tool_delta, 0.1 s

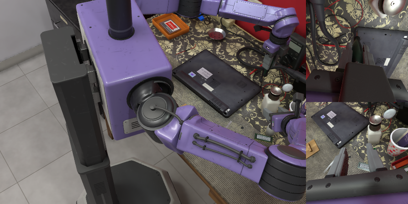R 405 919 696, -9 58 81, 99 0 11, 42. L 448 935 945, 0 100 0, -81 0 -58, 23. Base. Camera 1096, 0 78 63, 100 1 0

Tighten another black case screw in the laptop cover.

R500500500 L499500500500500416477 B500500500
